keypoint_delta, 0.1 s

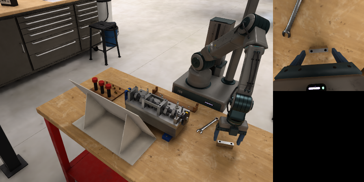R 424 737 639, 0 100 1, 97 0 -24, 92. Base. Camera 783, 0 58 81, 100 0 0

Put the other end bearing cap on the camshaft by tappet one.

R500517501500500499500500499 B500500500
